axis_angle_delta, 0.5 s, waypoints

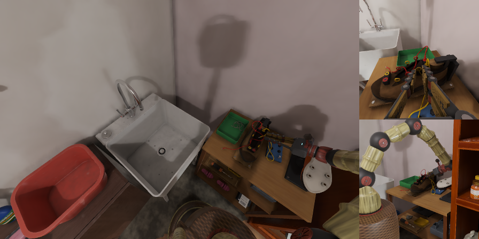R 671 39 134, 15 86 -50, 98 -17 0, 18. Base. Head 39 54. Camera 36 235 842, 46 37 -81, 62 -78 0

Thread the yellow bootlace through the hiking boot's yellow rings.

position: -0.3 -0.8 2.5; rotation: -1.00 -0.04 -0.08 7.9; gripper: 2.1
base: 0.0 0.0 0.0
head: -0.1 0.0
